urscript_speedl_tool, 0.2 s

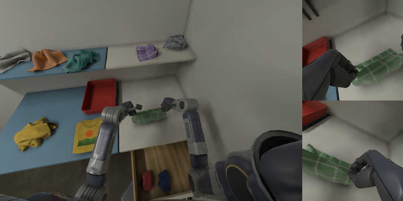R 79 621 400, -27 96 -5, -17 0 98, 0, tips 13 45 122, 20 55 125, 3 56 125, -13 50 122, -28 52 110. L -103 592 358, 27 96 5, 18 0 -98, 0, tips 13 -47 121, 22 -49 125, 4 -47 125, -13 -47 122, -28 -49 109. Base. Head -10 52. Camera 1490, 0 79 61, 100 0 0

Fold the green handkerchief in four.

speedl(in_tool([-0.018, -0.075, 0.067, 0.00, 0.00, 0.00]), a=5) # right
rq_move(255) # right
set_thumb([0.000, 0.000, 0.000]) # right
set_index([0.000, 0.000, 0.000]) # right
set_middle([0.000, 0.000, 0.000]) # right
set_ring([0.000, 0.000, 0.000]) # right
set_little([0.000, 0.000, 0.000]) # right
speedl(in_tool([-0.024, 0.085, 0.072, 0.00, 0.00, 0.00]), a=5) # left
rq_move(255) # left
set_thumb([0.000, 0.000, 0.000]) # left
set_index([0.000, 0.000, 0.000]) # left
set_middle([0.000, 0.000, 0.000]) # left
set_ring([0.000, 0.000, 0.000]) # left
set_little([0.000, 0.000, 0.000]) # left
set_base([0.000, 0.000, 0.00])
set_head([0.00, 0.00])
